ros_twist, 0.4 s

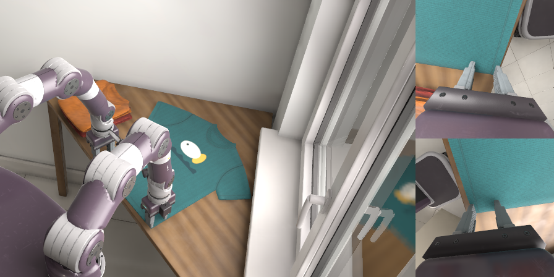R 448 -120 17, 0 0 -100, 98 -22 0, 42. L 518 176 18, 1 0 -100, -97 23 -1, 43. Base. Camera -355 -704 1604, 56 32 -76, 61 -78 12

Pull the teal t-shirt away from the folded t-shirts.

right_twist: {linear: {x: 0.000, y: 0.001, z: -0.005}, angular: {x: 0.00, y: 0.00, z: 0.00}}
right_gripper: {position: 0.042}
left_twist: {linear: {x: -0.001, y: 0.000, z: -0.006}, angular: {x: 0.00, y: 0.00, z: 0.00}}
left_gripper: {position: 0.043}
cmd_vel: {linear: {x: 0.000, y: 0.000}, angular: {z: 0.000}}
